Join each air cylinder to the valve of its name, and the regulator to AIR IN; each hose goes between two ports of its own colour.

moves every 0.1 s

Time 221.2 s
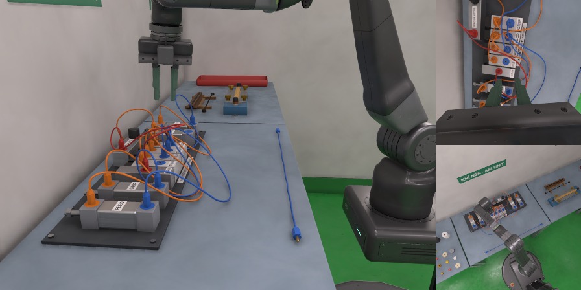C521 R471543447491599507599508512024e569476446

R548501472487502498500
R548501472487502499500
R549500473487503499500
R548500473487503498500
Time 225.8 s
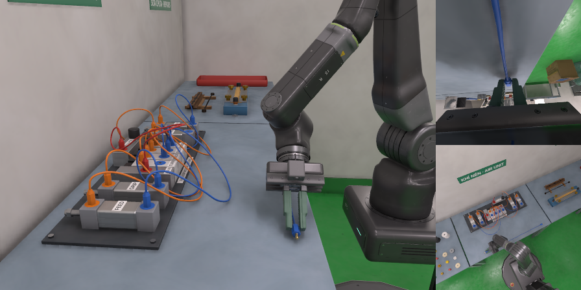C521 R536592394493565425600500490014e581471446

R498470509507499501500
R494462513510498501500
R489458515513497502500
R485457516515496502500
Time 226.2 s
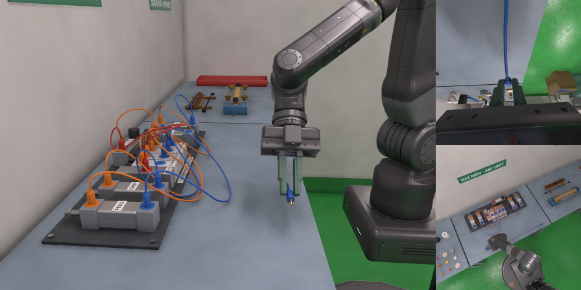C521 R532576400494577436600504495014e600465450

R482456516517496502500
R479457517518497502500
R477460518518496503500
R475463520518496503500
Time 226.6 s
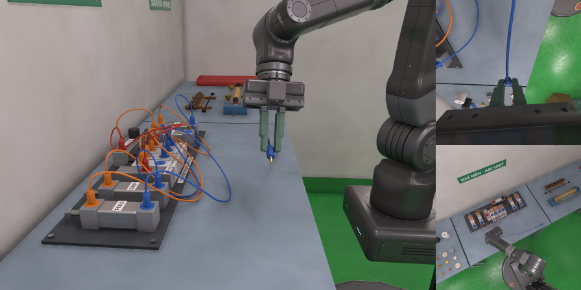C521 R522557408494591459600508502014e608464453

R473468522518496502500
R471472524517496502500
R467478526517496502500
R464483528518496502500
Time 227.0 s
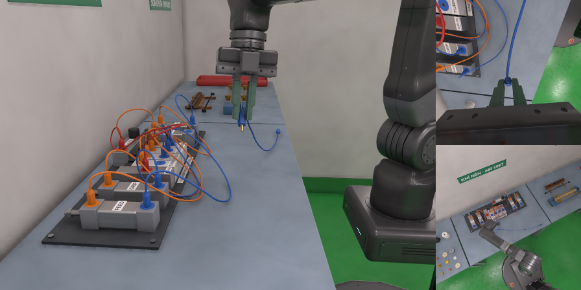C521 R509545419493598484599509510014e602465450

R462488530518496503500
R460492531518496503500
R458495533518496502500
R456497534518496502500
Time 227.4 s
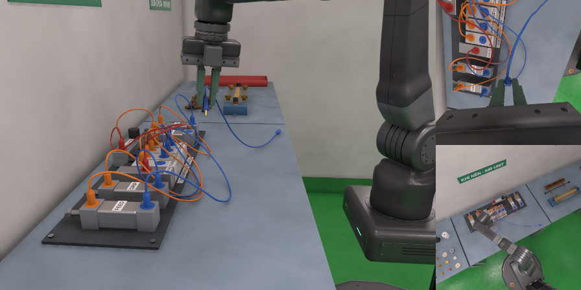C521 R490542433490599511598508519014e588469445

R456497534518496503500
R457497534518496503500
R457498532518496503500
R460500530518495503500
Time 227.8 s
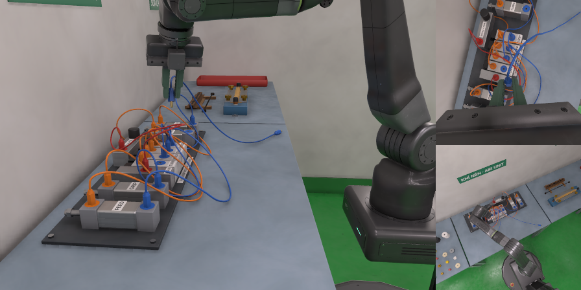C521 R473541446486593533597506525014e572475441

R468510524517495502500
R478522516516496502500
R489535507515496503500
R497544501513497502500
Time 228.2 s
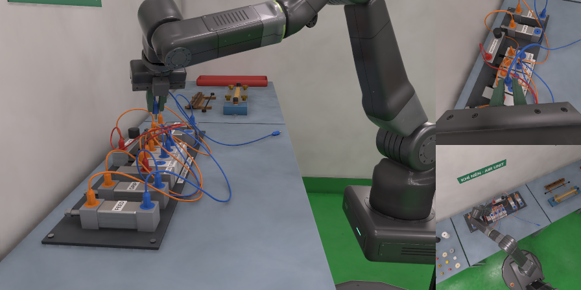C521 R462552453479580556594502533014e562481438

R501546499509498501500
R502544499505498501500
R503537500502499501500
R503531500
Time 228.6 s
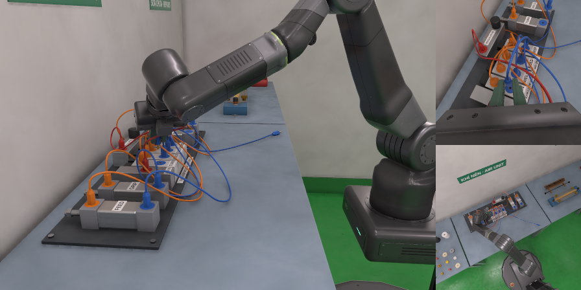C521 R462570453478576561594500534014e556486434

R502522500
R502513500
R502505501
hold
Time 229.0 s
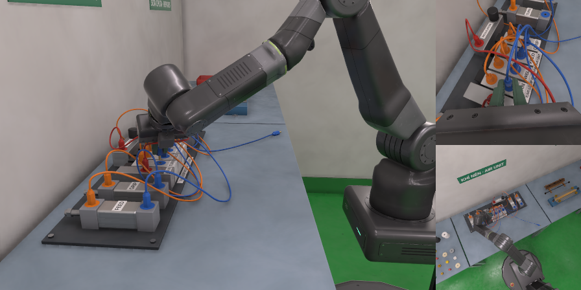C521 R463576453478576561594500534014e554487433

hold
hold
R501502500
R501505499
R501507499
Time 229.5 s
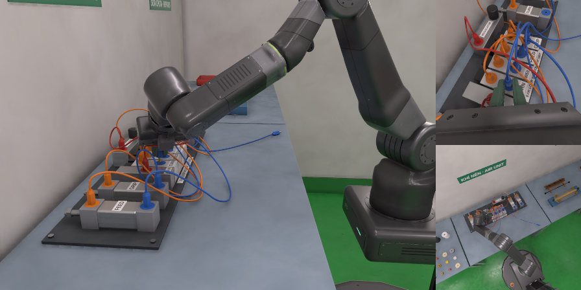C521 R463577452478576561594500534014e554488433

R502507500
hold
hold
hold
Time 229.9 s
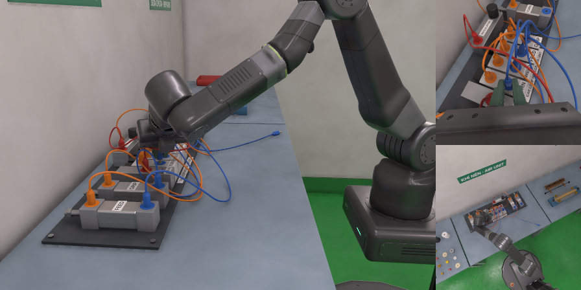C521 R463578452477576561594500534014e553488433

R501507501
R501512501498500499500
R501515501497500499500
R501516501497500499500
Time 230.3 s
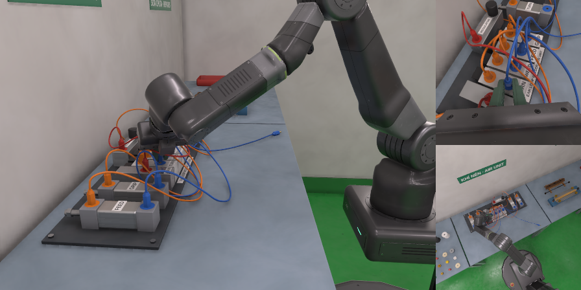C521 R463580452477576561594501534014e552489433

R500520501497500498500
R500522502496500497500
hold
hold
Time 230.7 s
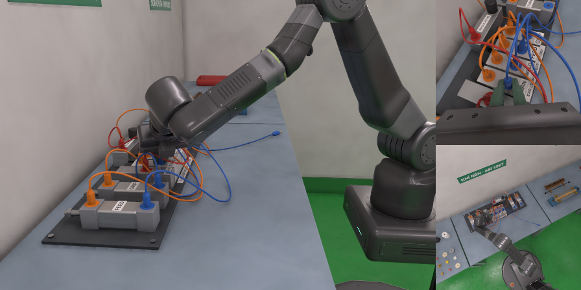C521 R463582452477576560594501534014e552489432

hold
hold
R501510501498500499500
R501504501499500499500
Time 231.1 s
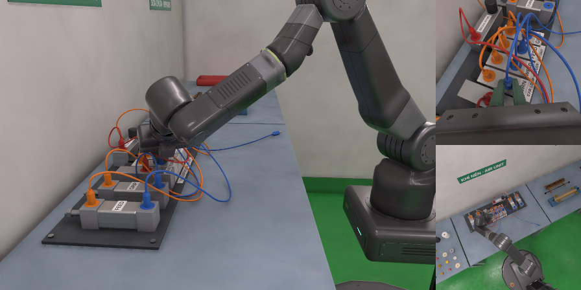C521 R463582452477576560594501534014e552489432

R501499500500500499500
R501495500
R501494500501500500500
hold
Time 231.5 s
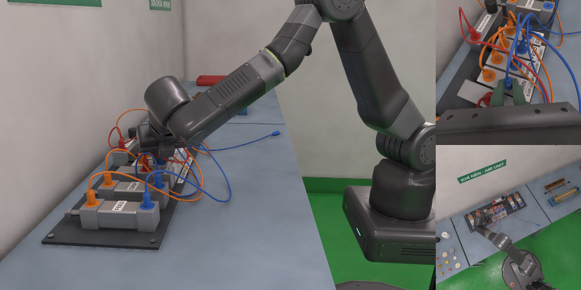C521 R463582452478577561594500534014e552489433

hold
R501494500501500501510
hold
hold
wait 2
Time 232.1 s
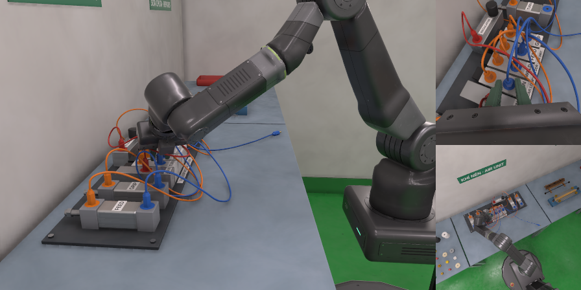C521 R463579452477576561594501534024e553488433

hold
R501501501
R502494498
R503486495499499499500
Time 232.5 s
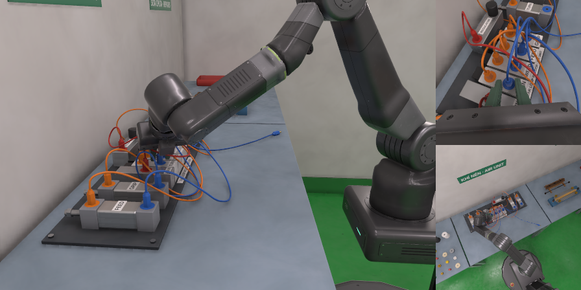C521 R463579452477576561594500534024e553488432

R505474492499497497500
R505463491498495494500
R505455491497492490500
R505452492496490487500
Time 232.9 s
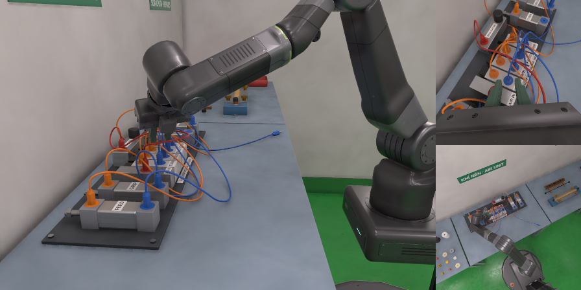C521 R465564448480580557591493542024e559484433

R506453496496489486500
R508456502496489486500
R513464510495489486500
R519474519495488486500
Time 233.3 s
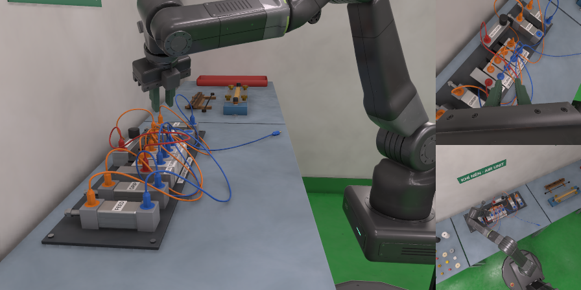C521 R467547447488586550580479556024e564480437

R525485529496488486500
R529494537496489486500
R532499541496489486500
R534501542496489486500
